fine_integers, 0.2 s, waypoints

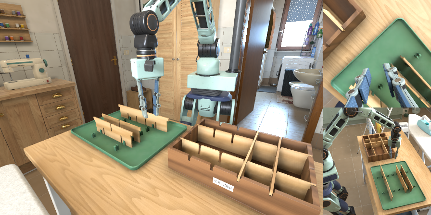R 575 -85 149, 0 0 -100, 78 -63 0, 30. Base. Camera 1035 201 364, -83 -43 -36, -45 89 -4
57540,-8516,14850,-28328,-13512,-29,2996,0,0,0

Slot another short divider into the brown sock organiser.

56981,-17315,14506,-26121,-17445,-68,3000,-44,37,0
